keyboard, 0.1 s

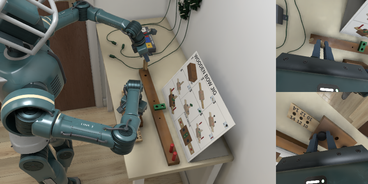R 12 1126 846, 0 100 0, -87 0 49, 26. L 77 1033 1156, 34 94 9, 21 1 -98, 11. Base. Camera 1185, 2 75 67, 100 -3 0

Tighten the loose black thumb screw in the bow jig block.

R> e11 x25 L> x11
